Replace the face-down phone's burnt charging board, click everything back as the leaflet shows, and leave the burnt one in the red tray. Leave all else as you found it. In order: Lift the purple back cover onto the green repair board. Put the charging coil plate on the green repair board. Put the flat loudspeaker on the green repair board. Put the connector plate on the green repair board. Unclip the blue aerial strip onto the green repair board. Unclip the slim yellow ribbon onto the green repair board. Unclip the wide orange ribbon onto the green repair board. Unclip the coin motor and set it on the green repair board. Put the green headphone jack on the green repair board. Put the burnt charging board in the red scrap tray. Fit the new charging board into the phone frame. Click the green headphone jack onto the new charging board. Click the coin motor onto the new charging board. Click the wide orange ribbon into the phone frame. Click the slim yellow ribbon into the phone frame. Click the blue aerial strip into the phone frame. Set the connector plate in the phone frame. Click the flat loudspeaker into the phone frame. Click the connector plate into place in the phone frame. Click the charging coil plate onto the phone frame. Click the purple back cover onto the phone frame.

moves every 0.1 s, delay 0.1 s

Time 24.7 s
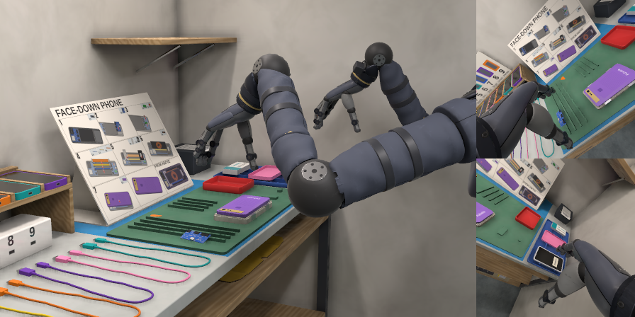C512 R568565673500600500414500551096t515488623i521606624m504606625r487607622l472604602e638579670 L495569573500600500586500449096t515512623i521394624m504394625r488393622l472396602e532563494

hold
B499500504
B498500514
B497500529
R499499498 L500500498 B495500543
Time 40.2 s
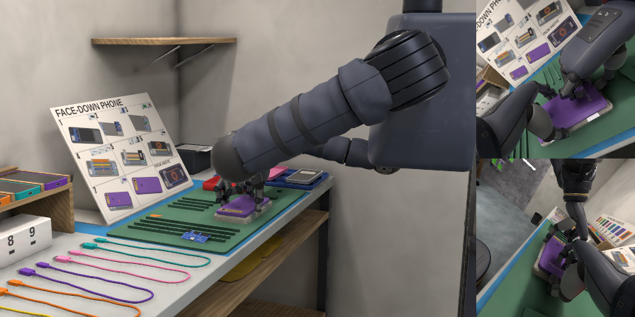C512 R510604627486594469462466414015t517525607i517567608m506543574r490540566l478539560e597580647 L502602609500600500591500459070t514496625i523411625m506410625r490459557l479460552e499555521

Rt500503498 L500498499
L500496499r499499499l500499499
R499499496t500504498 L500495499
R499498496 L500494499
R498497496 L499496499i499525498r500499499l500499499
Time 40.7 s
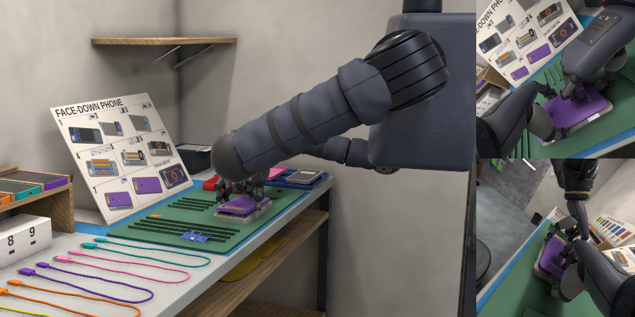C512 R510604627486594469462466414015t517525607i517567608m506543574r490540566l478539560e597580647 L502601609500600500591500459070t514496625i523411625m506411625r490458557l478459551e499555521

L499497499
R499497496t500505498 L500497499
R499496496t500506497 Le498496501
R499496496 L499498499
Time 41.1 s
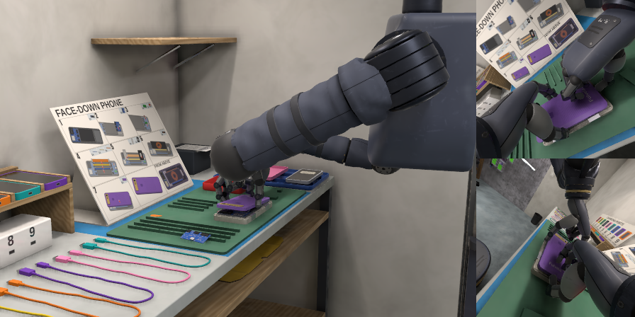C512 R510604627486594469462466414015t517525608i517567608m506543574r490540566l478539560e597580647 L502600609500600500591500459070t515496625i523411625m506411625r490458556l478458551e499555521

R499496496t500507496 L499497499
R499497498
R500497500 L503498502t507454491r500499500
R500496500t500505499 L503497502
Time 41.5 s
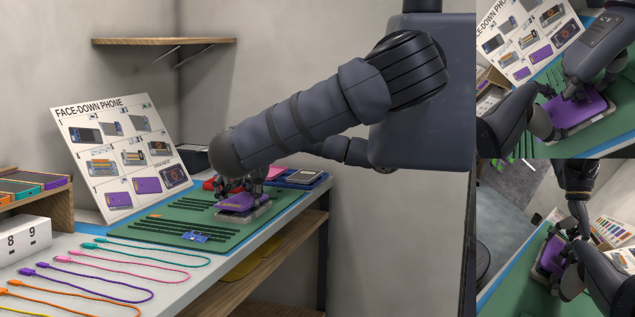C512 R509602626486594469462466414013t517527605i517567608m506543574r490540566l478539560e597580647 L501599608500600500591500459070t512496624i523411625m505411625r490458556l478458551e498553521

R500495500 L502496502
R502493503 L502496501
R504492508t500504499 L502497501
R506492513 L501497501
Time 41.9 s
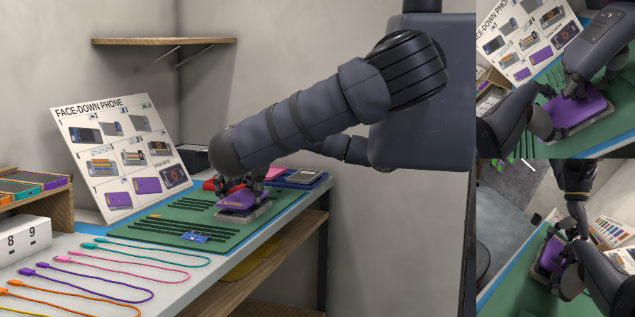C512 R510600628486594469462466414010t517530605i517567608m506543574r490540566l478539560e597579649 L502598609500600500591500459070t515496625i524411625m506411625r490457556l478458550e498553521

R506493514t500499501 L500497500
R504496509t500496502
hold
hold
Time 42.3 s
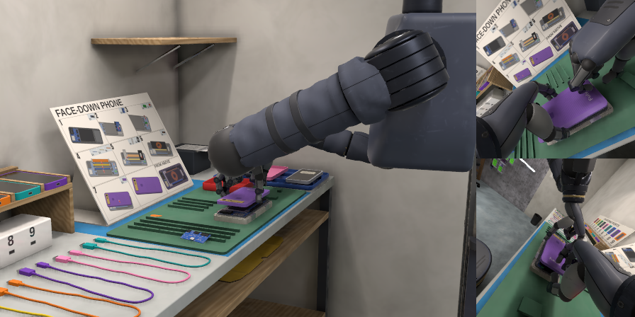C512 R512598632486594469462466414011t517529606i517567608m506543574r490540566l478539560e598577650 L502597609500600500591500459070t516496625i524411625m506411625r490457556l478458550e498553521

hold
R500493500t500496500i500504500 L491498499t503457492i498522498m500520497
R500487500t499495500 L481496499t502465495i499518499m500516498
R500487503503500499500e497497504 L466496498t501470497i499516500m500514499
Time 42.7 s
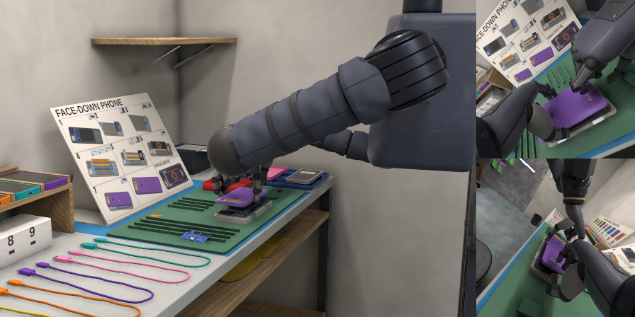C512 R512596632486594469462466414016t517525606i517569608m506543574r490540566l478539560e598577651 L500596609500600500591500459070t516496625i523411625m506411625r490457556l478458550e498552521

R500491507506500497500 L454498498t501473498i499514500m500512499
R500495513511500495500 L448499498t501476499i499513500m500511499e490489490
R500498518515500493500 L448500499t501478499i499513500m500511499e491489492
R500499520516500493500 L451502499t500480499i500512500m500510499e494492495
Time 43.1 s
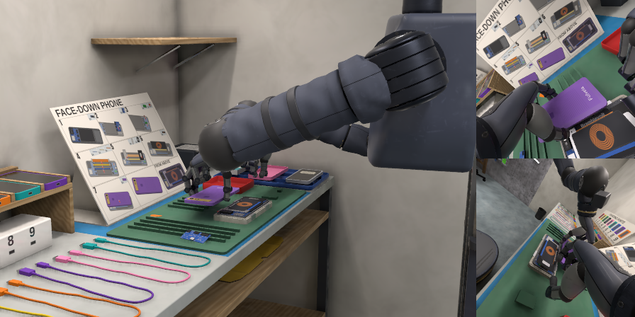C512 R512593636491598480461478411019t516523607i517571608m506543574r490540566l478539560e597574654 L480596608500600500591500459071t516496625i523410625m506410625r490457556l478458550e494549517

R500499518514500494500 L457506498i500511500m500509499e497496497
R500499512510500496500 L469510498t500481499e499498499
R501500507507500497500 L481513499t500482500i499510500e501502500
R501500503 L492511500m500508499
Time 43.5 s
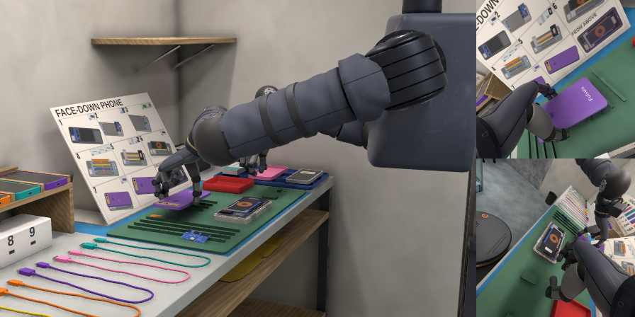C512 R513593644500600499460499409019t516523607i517571608m506543574r490540566l478539560e593568660 L463600607500600500591500459071t515497624i524411625m506410625r490457556l478458550e492547516

L498509500
L500507500t501482500
L501507500
L501505500
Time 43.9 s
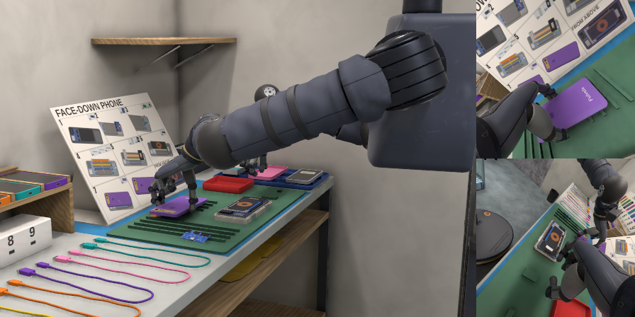C512 R513593644500600500460500409019t516523607i517571608m506543574r490540566l478539560e593568660 L463603607500600500591500459072t515497624i523411625m506411625r490457556l478458550e493548516

L500504500
hold
hold
hold
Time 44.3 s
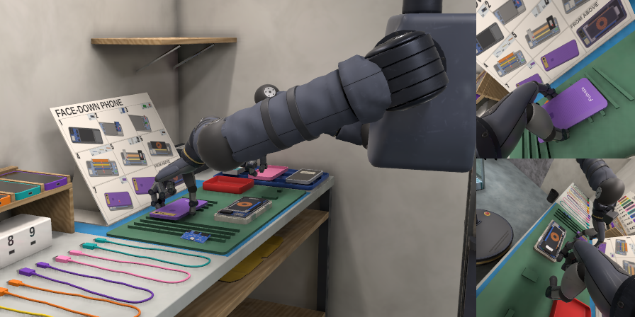C512 R513593644500600500460500409019t516523607i517571608m506543574r490540566l478539560e593568660 L463604607500600500591500459073t515498624i524410625m506410625r490457556l478458550e494549516

Lt500491500i500504500m500504500
Lt500499500i500501500m500501500
Lt500502500i500499500m500499500
Lt500502500i500497500m500497500
Lt500503500i500496500m500496500
Lt500505500i500494500m500494500r500501502l500501501
Lt500503500r500500504l501502505
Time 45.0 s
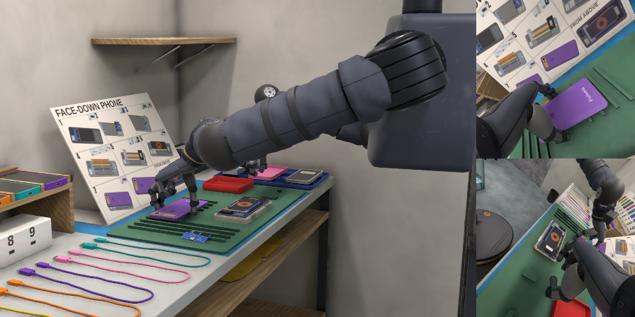C512 R513593644500600500460500409019t516523607i517571608m506543574r490540566l478539560e593568660 L463604607500600500591500459082t515502624i524406625m506406625r490457556l478458551e494549516

Lr500501504l500501504
Lr500503504l501502504
Lr500502504l500501504
Lr500501505l501501504
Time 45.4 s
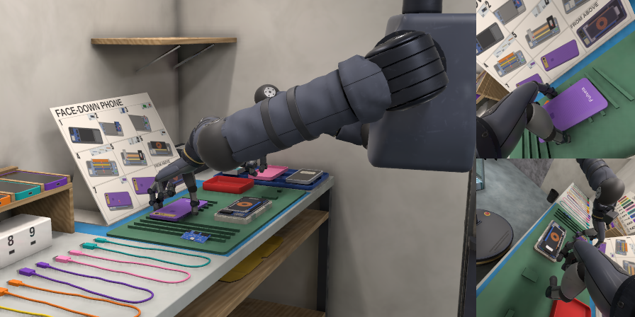C512 R513593644500600500460500409019t516523607i517571608m506543574r490540566l478539560e593568660 L463604607500600500591500459086t515504624i524403625m506403625r490460561l478461556e494549516

hold
L500498500
L500496500r500500501l500500501
L500491500
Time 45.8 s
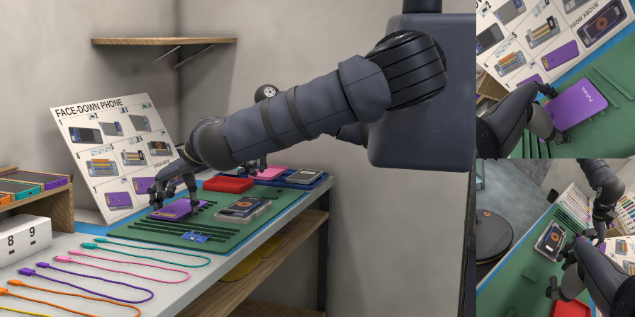C512 R513593644500600500460500409019t516523607i517571608m506543574r490540566l478539560e593568660 L463604607500600500591500459086t515504624i524403625m506403625r490460565l479461559e494549516

L500484499
L501484500
L501491500
L500498500
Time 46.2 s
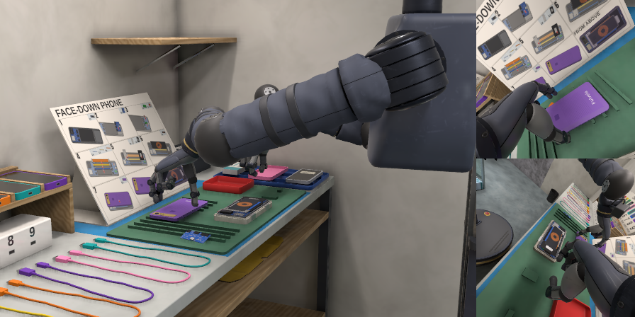C512 R513593644500600500460500409019t516523607i517571608m506543574r490540566l478539560e593568660 L463598607500600500591500459086t515504624i524403625m506403625r490460566l479461560e492547516

hold
hold
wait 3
Li499499500m500501500
Lt501502500i498497500m499514498
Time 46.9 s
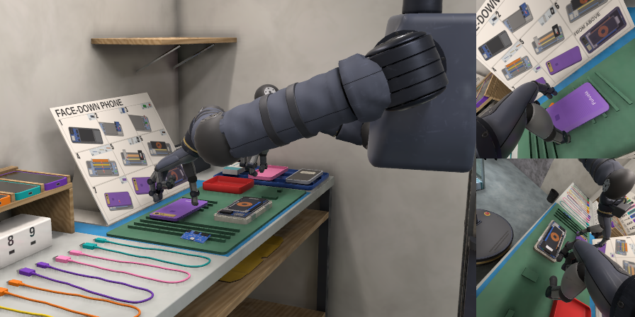C512 R513593644500600500460500409019t516523607i517571608m506543574r490540566l478539560e593568660 L463598607500600500591500459086t515504624i524403625m506403625r490460566l479461560e492547516

Lt500505500i495494500m498540483
Lt500507499i493493499m499546464
Lt500506499m501534454
hold
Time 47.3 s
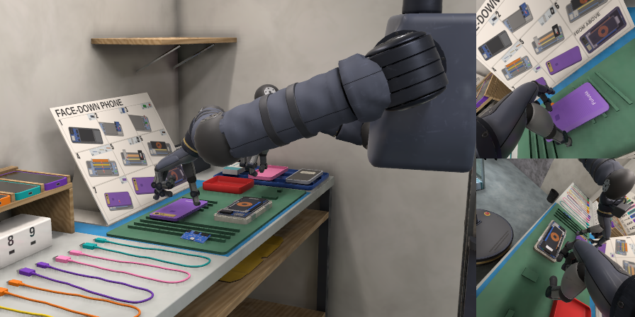C512 R513593644500600500460500409019t516523607i517571608m506543574r490540566l478539560e593568660 L463598607500600500591500459071t515510624i517396624m505453590r490460566l479461560e492547516

hold
Li499498499m501501496
hold
L500498500t500492501i499508501
L500495500t500485501i500512501
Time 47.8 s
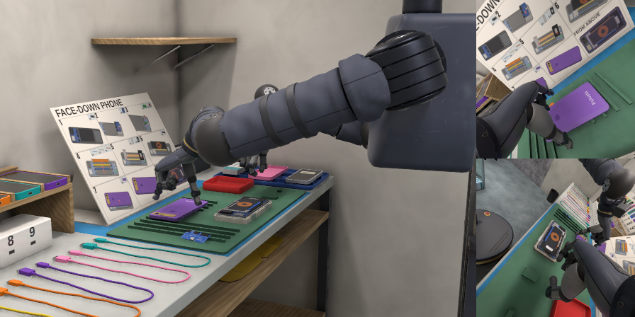C512 R513593644500600500460500409019t516523607i517571608m506543574r490540566l478539560e593568660 L463598607500600500591500459070t515512623i515397625m506456575r490460566l479461560e492547516

L502494500t500485499
L506496500t500488494i500505498
L513497501t500489487i500507489
L520499502t500490485i500510484e500498502
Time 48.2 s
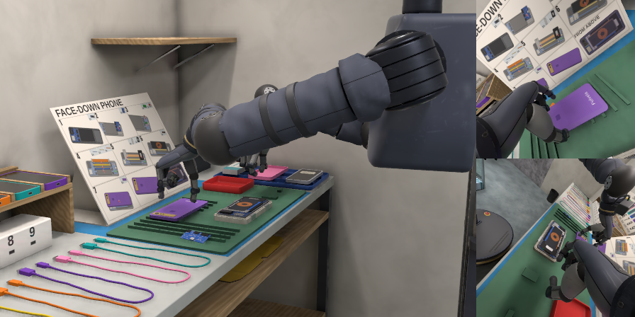C512 R513593644500600500460500409019t516523607i517571608m506543574r490540566l478539560e593568660 L464596607500600500591500459046t515495622i515410626m507456575r490460566l479461560e492546516

L525500503t500496491i501510484e498492504
L526499503t500495494i500502493e498492505
L526499503t500498499i500501499e501498505
L525500503t500497500i500501501m500500499e503502506
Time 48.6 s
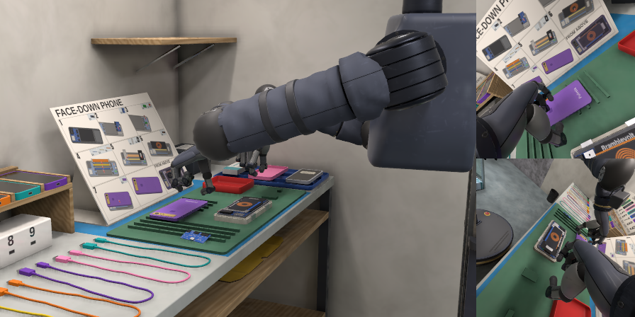C512 R513593644500600500460500409019t516523607i517571608m506543574r490540566l478539560e593568660 L475596609500600500591500459030t516484608i516422609m507456575r490460566l479461560e492544517

L525501503t501499499i501503498
L526501503t500499499i500502499
L526500503499500499500t500496499i500504499m500500497r500500497l500499498
L526499503t500500499i500500499m500500501r500500501l501500500
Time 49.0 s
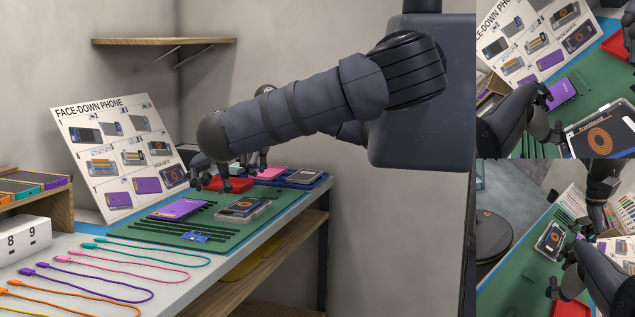C512 R513593644500600500460500409019t516523607i517571608m506543574r490540566l478539560e593568660 L486596610500600500591500459027t516482607i516424608m507456574r490460566l479461560e494546520

L525500503i500499499r500500501l500500501
L526500503l500500501
L525501503
L523503503
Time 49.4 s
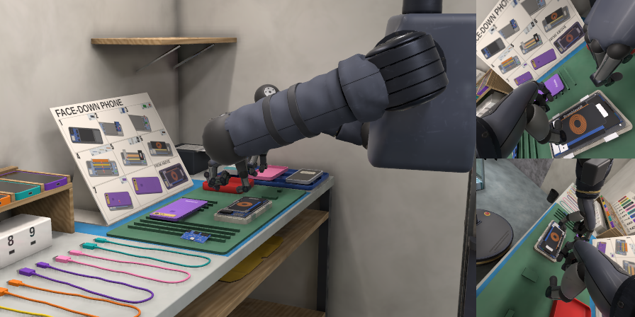C512 R513593644500600500460500409019t516523607i517571608m506543574r490540566l478539560e593568660 L495596611501600500591499459027t516482606i516424607m507456575r490460566l479461560e496548523

L518505502
L512507501
L507508500
L503507500
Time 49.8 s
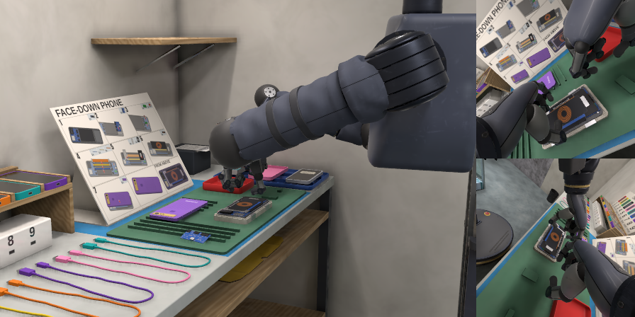C512 R513593644500600500460500409019t516523607i517571608m506543574r490540566l478539560e593568660 L503598612501600499591499459027t516482606i516424607m507456575r490460566l478461560e498550525

L501504500
hold
hold
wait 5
L499507500
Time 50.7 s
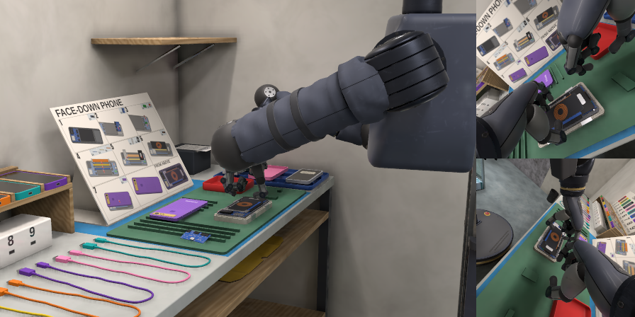C512 R513593644500600500460500409019t516523607i517571608m506543574r490540566l478539560e593568660 L504600612501600499591499459027t516482606i516424607m507456575r490460566l478461560e499551525

L499513500
L500513500
L500507500
L500504500
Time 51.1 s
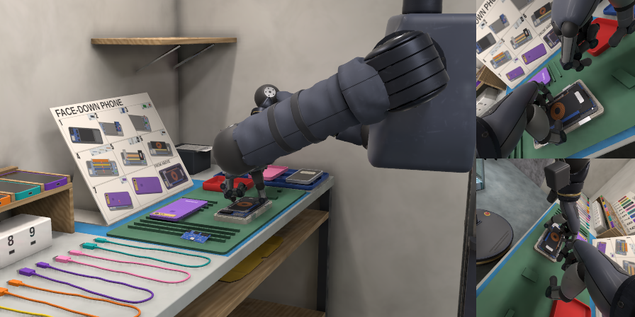C512 R513593644500600500460500409019t516523607i517571608m506543574r490540566l478539560e593568660 L504604612501600499591499459027t516482606i516424607m507456575r490460566l478461560e500553525

L500504499
hold
hold
Lt501496500i501505500
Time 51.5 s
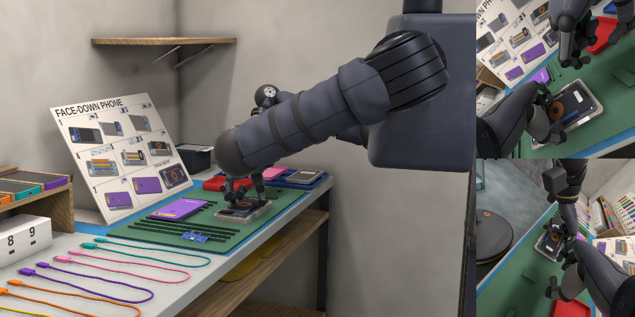C512 R513593644500600500460500409019t516523607i517571608m506543574r490540566l478539560e593568660 L504605612501600500591499459027t516482606i516424607m507456575r490460566l478461560e500554525

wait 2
Lt500501500i500501500
Lt500497499i500504499m500500498r500500499l500500499
Lm500500497r500500498l501500498
Lm500500497r500500497l501500498
Lm500500497l500500498
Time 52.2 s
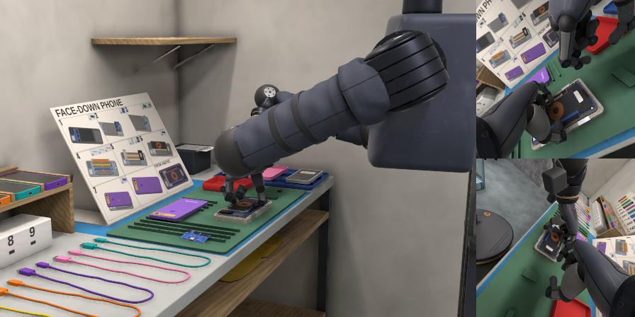C512 R513593644500600500460500409019t516523607i517571608m506543574r490540566l478539560e593568660 L504605612500600500591499459025t517481606i516426607m507456573r490460565l479461559e500554525

Lr500499498
hold
hold
Ll501499499
hold
hold
hold
hold
hold
hold
hold
hold
hold
hold
hold
hold
hold
hold
hold
hold
hold
Lt499497500
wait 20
L500501500
hold
hold
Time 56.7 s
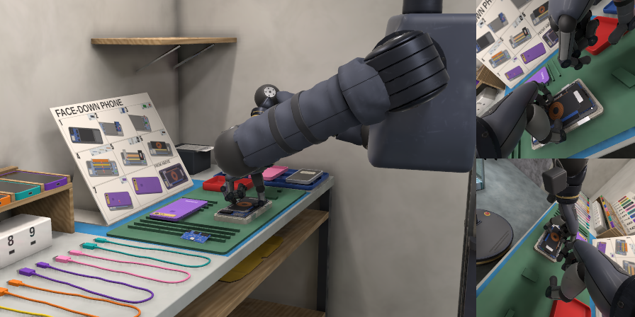C512 R513593644500600500460500409019t516523607i517571608m506543574r490540566l478539560e593568660 L504605612501600500591499459024t516480606i516426607m507456570r490459562l479460556e500554525

L500501499t500497499
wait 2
L500500499
L500499499
L500498500
L501497500
L501495500
L500496500t500497500i500503500
L500497500
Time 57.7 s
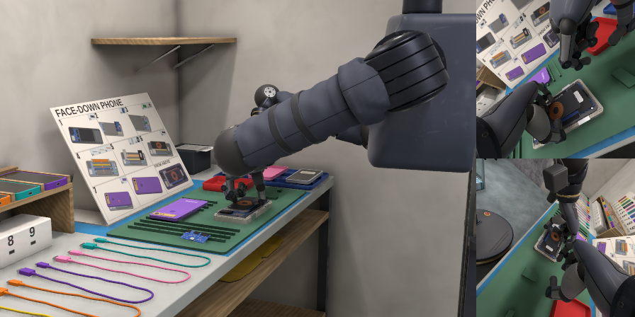C512 R513593644500600500460500409019t516523607i517571608m506543574r490540566l478539560e593568660 L504604612501600499591499459023t516480606i517427607m507456570r490459562l479460556e500553525

L500497500t501496499i501504499
L500497500
L500497500
L500498500
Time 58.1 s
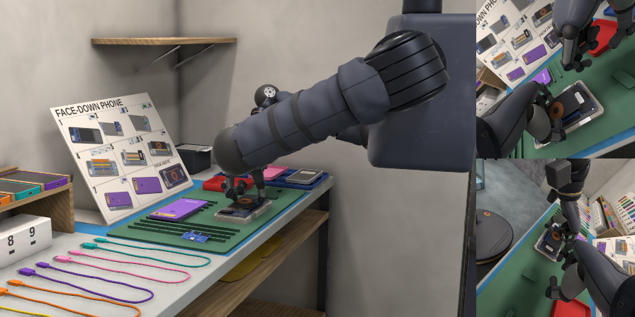C512 R513593644500600500460500409019t516523607i517571608m506543574r490540566l478539560e593568660 L504603612501600499591499459023t517479606i517427607m507456570r490459562l479460556e500553525

hold
hold
L500499499t500496499i500504499m500500499
L500497499r500500499
L500494500
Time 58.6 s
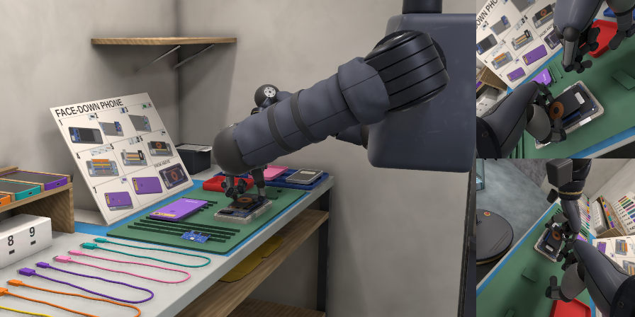C512 R513593644500600500460500409019t516523607i517571608m506543574r490540566l478539560e593568660 L504602612501600499591499459023t517479606i517427607m507456570r490459562l479460556e500553525

L500492500m500500499l500500499
L500494500r500500499
Lm500500498r500500498l500500499
Ll500500499
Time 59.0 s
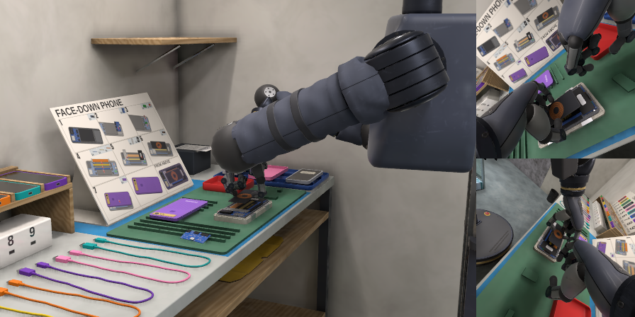C512 R513593644500600500460500409019t516523607i517571608m506543574r490540566l478539560e593568660 L504600612501600499591499459023t516479606i517427607m507456569r490459561l479460555e499552525

hold
Lm500500499
Lr499499499
Li501505499l500499499
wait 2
L500495500m500500499
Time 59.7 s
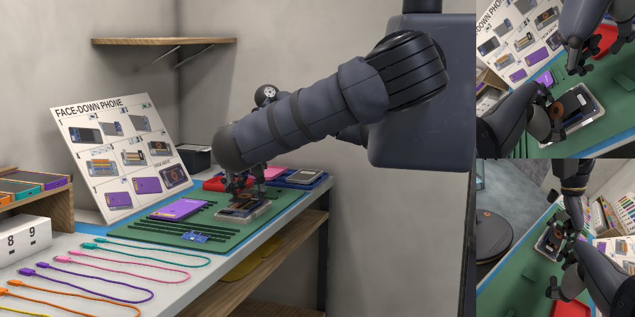C512 R513593644500600500460500409019t516523607i517571608m506543574r490540566l478539560e593568660 L504600612501600499591499459023t516479606i517427608m507456567r490458559l478459553e499552525

L500490498
L498490492
L495494483
L491497469e486499472
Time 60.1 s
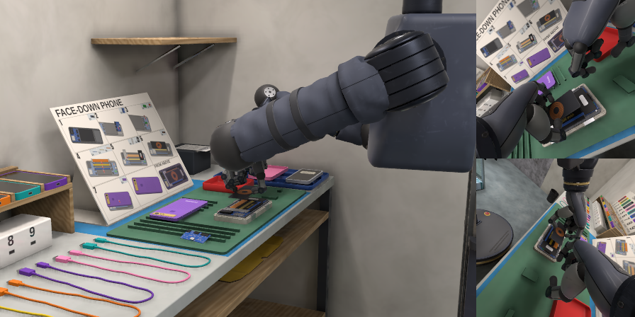C512 R513593644500600500460500409019t516523607i517571608m506543574r490540566l478539560e593568660 L504597611501600500591499459023t516479607i517427608m507456566r490458559l478459553e498551524

L487500457e483500460
L485503451e484501453
L486507451e488503451
L487512455e493504453
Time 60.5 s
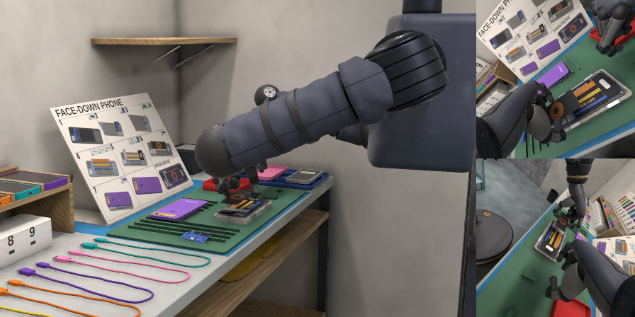C512 R513593644500600500460500409019t516523607i517571608m506543574r490540566l478539560e593568660 L499597595500600500591499459023t516479607i517427608m507456566r490458559l478459553e492551509

L489516460e496504457
L492518470e499504468
L495517482
L498514492
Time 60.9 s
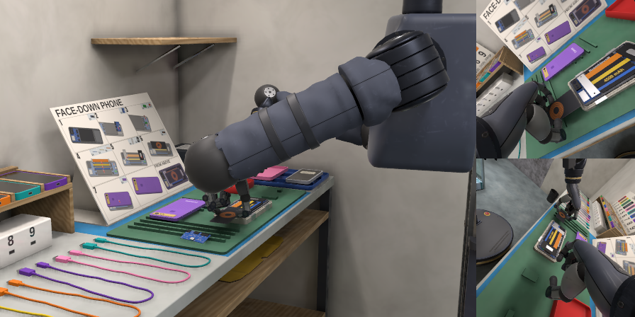C512 R513593644500600500460500409019t516523607i517571608m506543574r490540566l478539560e593568660 L494603578501600500591499459023t516479607i517427608m507456566r490458559l478459553e490553491

R500500501 L499510498
L500508500
L500506500
L500504500
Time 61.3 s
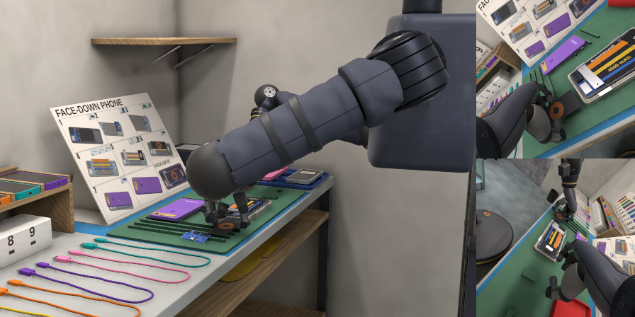C512 R513593645500600500460500409019t516523607i517571608m506543574r490540566l478539560e593568660 L493608576501600499591499459023t516479607i517427608m507456566r490458559l478459553e491555488

L500503500
hold
hold
L500502499
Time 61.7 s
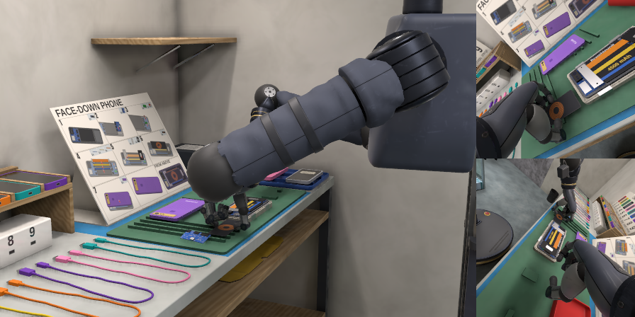C512 R513593644500600500460500409019t516523607i517571608m506543574r490540566l478539560e593568660 L493608576500600500591500459023t516480607i517428607m507456566r490458559l478459553e491555488

L500500499t500497499i500503499
Lt500499500i500501500
Lt500501500i500499500
Lt500503500i500498500
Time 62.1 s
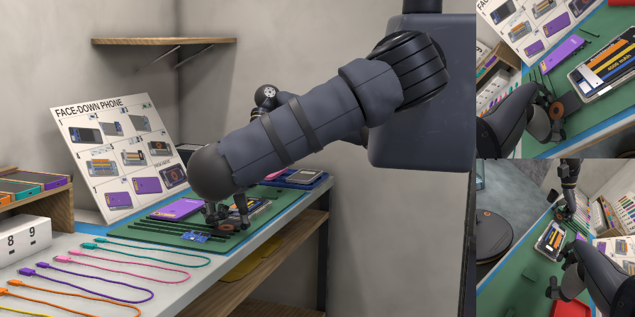C512 R513593645500600500460500409019t516523607i517571608m506543574r490540566l478539560e593568660 L493608576501600500591499459023t516479607i517428607m507456566r490458559l478459553e491555488

L500500500t499504500i499496500
Lt499505501i499495500
Lt499507505i499494504m500500504r500501503l500501502
Lt499506505m500500506r500502503l500501504
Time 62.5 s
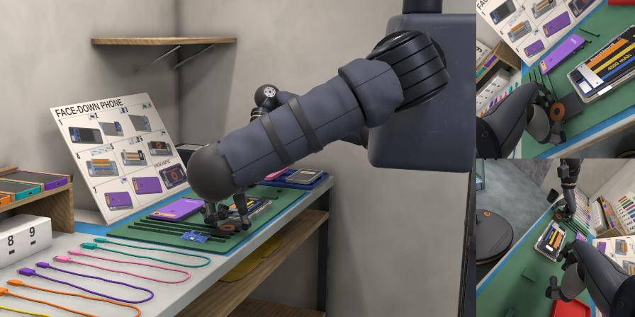C512 R513593645500600500460500409019t516523607i517571608m506543574r490540566l478539560e593568660 L493608576501600499591499459029t515483607i516424607m507456566r490458559l478459553e491555488

Lt500506504m500500506r500502504l500500503
Lt500506503m500500504r500501503l501500502
Lm500500503l501500502
Lr500500502
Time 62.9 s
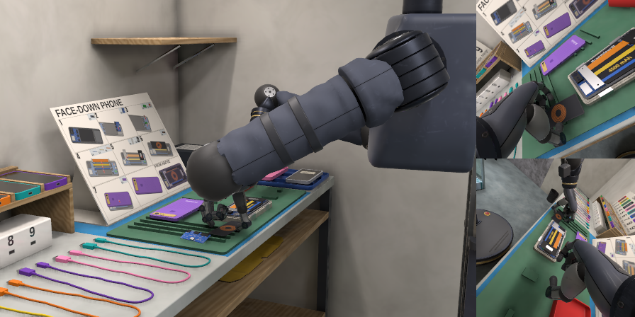C512 R513593645500600500460500409019t516523607i517571608m506543574r490540566l478539560e593568660 L493607576501600500591499459033t515486610i516419611m507456573r490460564l478460557e491555489

L502503499t500505502r500500502
L502501499l500501501
L501499499
L500492500t500498499
L500489500t500497498
